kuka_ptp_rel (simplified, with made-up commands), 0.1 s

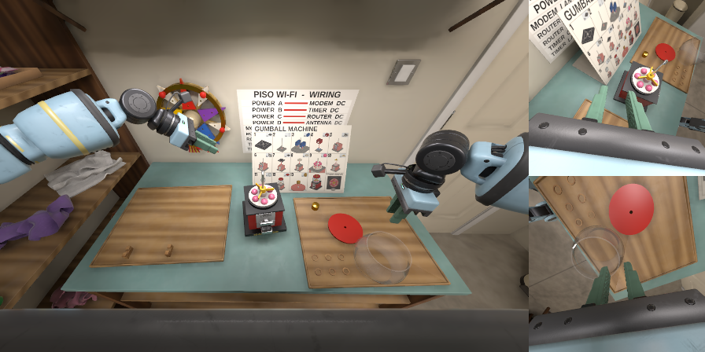R joints 105 69 -97 115 88 -88 -30, 397 -359 212, -2 -5 -100, 97 -23 -1, 24. L joints 104 45 -91 83 120 -53 -43, 589 165 305, 24 -67 -70, -94 -34 0, 30. Torso joints 499. Base. Head 0 44. Camera 121 0 627, 72 0 -70, 0 -100 0

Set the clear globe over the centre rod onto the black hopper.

R: PTP_REL {A1 -1.39, A2 0.90, A3 -0.18, A4 -0.71, A5 -0.39, A6 2.51, A7 -2.57}
L: PTP_REL {A1 0.02, A2 -0.01, A3 -0.02, A4 0.04, A5 -0.03, A6 0.02, A7 0.05}
